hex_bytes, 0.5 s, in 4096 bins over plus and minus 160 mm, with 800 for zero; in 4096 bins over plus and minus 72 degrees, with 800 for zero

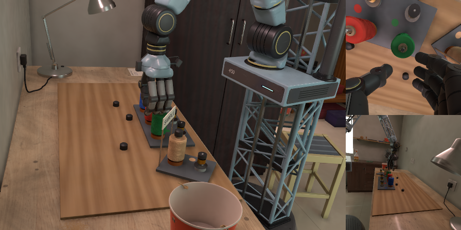R -22 473 1120, 0 100 -1, 52 0 -86, 41, tips 0 -34 176, 30 31 178, 0 31 178, -30 31 178. Camera 623, 4 41 91, 99 -11 0

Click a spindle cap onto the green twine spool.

3FB8A3AE8807804971C6280083A7F28007D17FF80080E7FE8007CF7FF
